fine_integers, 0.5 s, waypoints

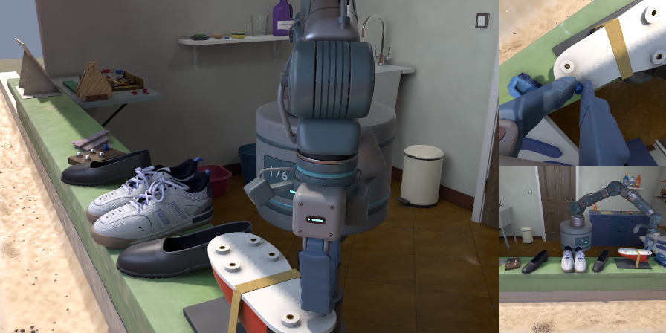R 626 357 143, -1 -2 -100, -93 -37 2, 13. Base. Camera 1060 598 470, -74 -59 -33, -62 79 -1
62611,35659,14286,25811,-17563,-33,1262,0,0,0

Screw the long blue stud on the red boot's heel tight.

62728,36479,14025,13008,-28501,36,722,26,6,2
